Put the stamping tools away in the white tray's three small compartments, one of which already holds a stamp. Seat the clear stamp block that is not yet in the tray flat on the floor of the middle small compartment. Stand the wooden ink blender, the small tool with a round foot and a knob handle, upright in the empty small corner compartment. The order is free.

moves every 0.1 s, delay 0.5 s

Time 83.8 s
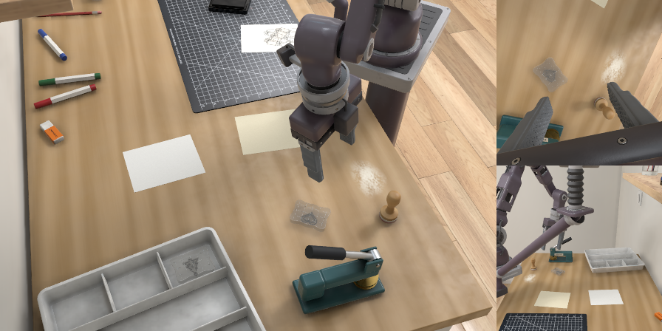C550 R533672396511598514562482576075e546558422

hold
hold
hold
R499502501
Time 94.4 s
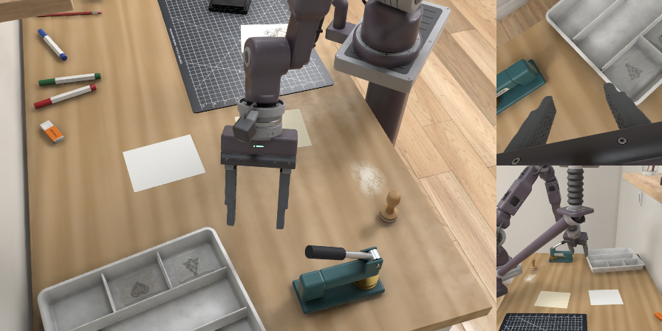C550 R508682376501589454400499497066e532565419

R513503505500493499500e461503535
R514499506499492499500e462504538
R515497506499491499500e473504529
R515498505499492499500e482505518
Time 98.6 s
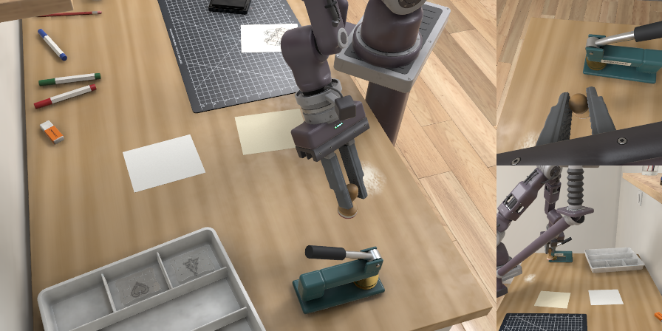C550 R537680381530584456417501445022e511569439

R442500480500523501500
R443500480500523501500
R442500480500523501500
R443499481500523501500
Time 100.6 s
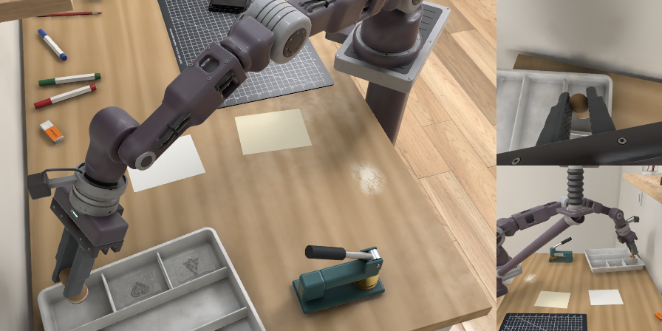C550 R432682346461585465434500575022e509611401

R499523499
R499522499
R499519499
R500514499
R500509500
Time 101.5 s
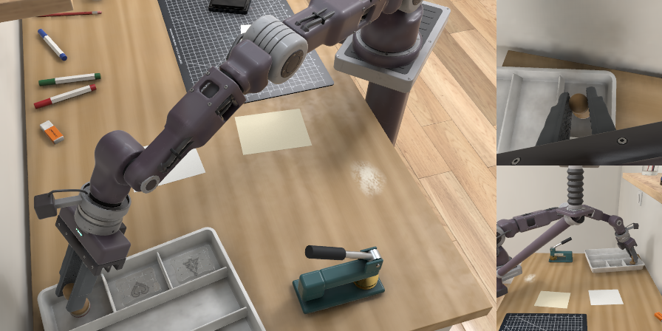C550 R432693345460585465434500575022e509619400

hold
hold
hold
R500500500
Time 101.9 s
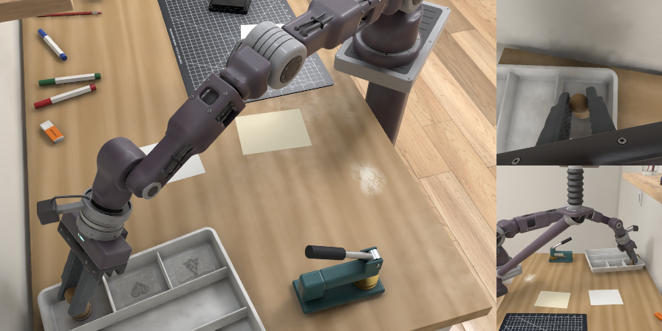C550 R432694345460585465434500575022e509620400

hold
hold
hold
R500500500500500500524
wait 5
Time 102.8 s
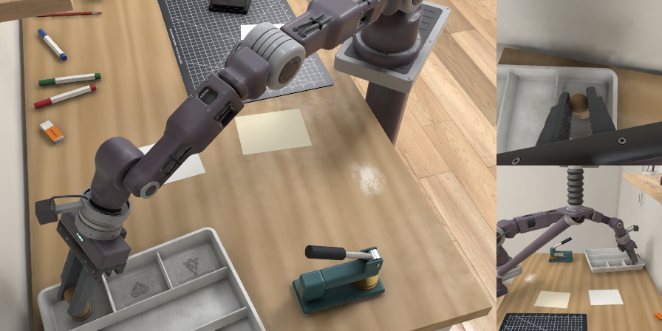C550 R431694345460585465434500575022e508620400

R501495501
R503484502
R507473505
R511464509
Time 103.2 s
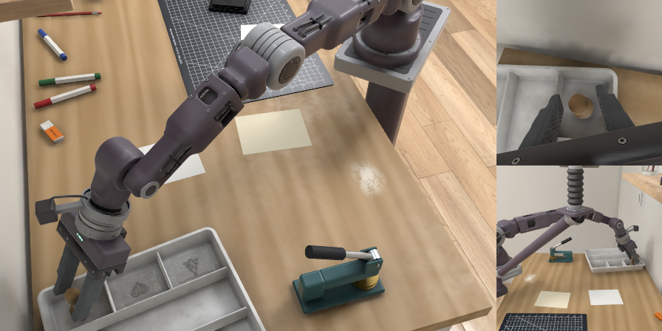C550 R431694345460585465434500575046e508620400

R516461514
R520463518
R522468519
R520475517
R515482514
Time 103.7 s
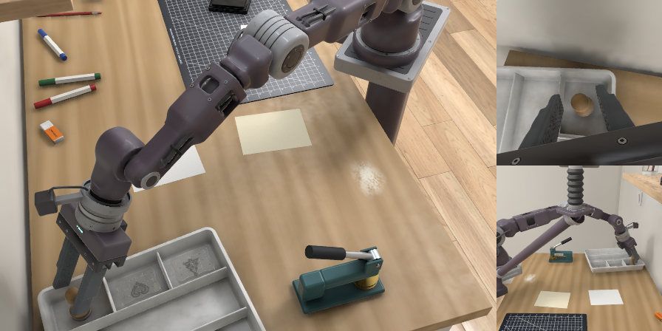C550 R433688346460585465434500575046e509613401

R508491508
hold
hold
hold
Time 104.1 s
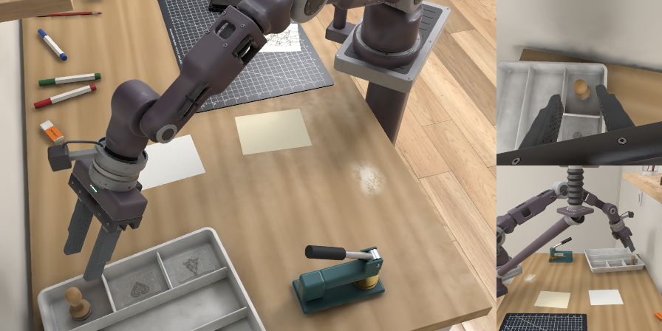C550 R441672353460585465434500575046e518589405

hold
hold
hold
hold
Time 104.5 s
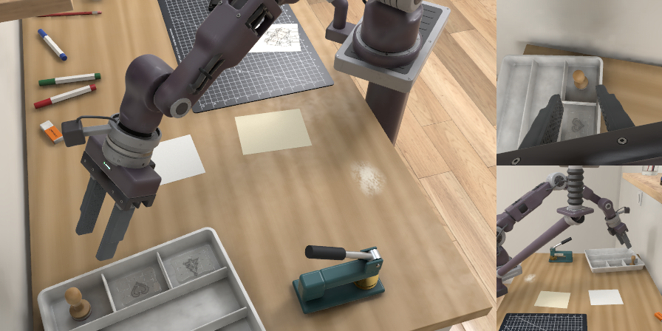C550 R444669356460585465434500575046e520586406

hold
hold
hold
hold
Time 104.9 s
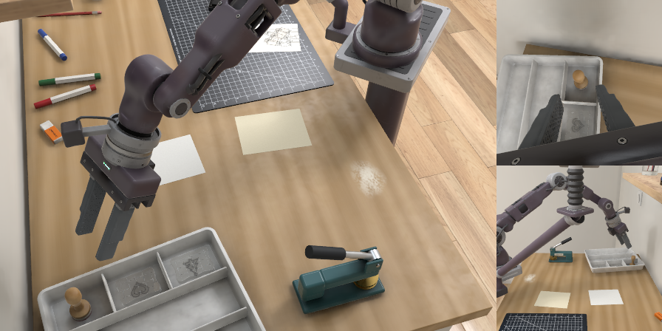C550 R444669356460585465434500575046e520586406

hold
hold
hold
hold
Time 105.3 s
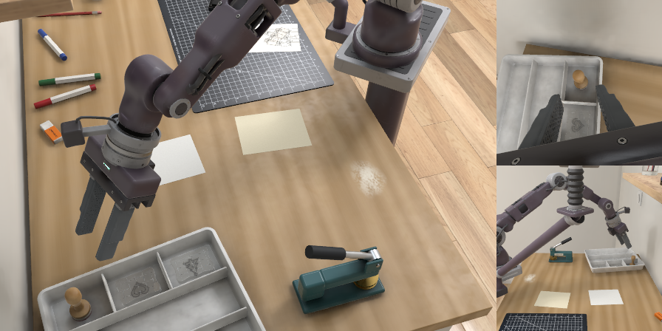C550 R444669356460585465434500575046e520586406

done
